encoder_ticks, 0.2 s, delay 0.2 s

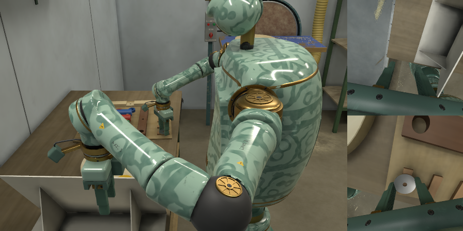R joints 12 73 -34 111 90 -87 24, 334 -419 27, 0 0 -100, 53 -85 0, 42. L joints 92 75 -73 117 144 -130 90, 380 371 297, -1 0 -100, 1 -100 0, 44. Torso joints 392. Base. Camera 194 898 769, 6 -89 -45, -100 -6 -2
2187,2879,1665,3307,3069,1055,2321,42,3100,2907,1212,3381,3681,565,3075,44,392,0,0,2048

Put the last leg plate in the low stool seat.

2198,2906,1671,3334,3102,1039,2338,32,3100,2907,1212,3382,3681,566,3074,44,392,0,0,2048
